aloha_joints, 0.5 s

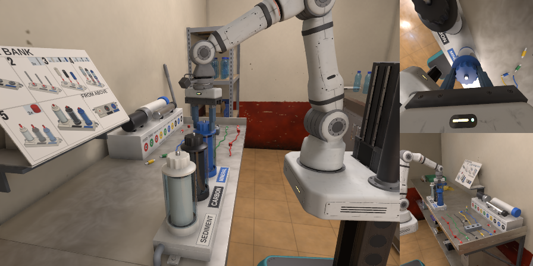R joints -14 9 109 1 62 130, 488 113 210, 0 1 -100, 89 -45 0, 49. Torso joints 495. Base. Camera 431 832 413, 9 -95 -30, -100 -9 -3
[-0.249, 0.152, 1.910, 0.016, 1.074, 2.276, 0.44, 0.495, 0.000, 0.000, 0.000]

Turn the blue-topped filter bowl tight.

[-0.245, 0.165, 1.897, 0.008, 1.095, 2.887, 0.36, 0.494, 0.000, 0.000, 0.000]
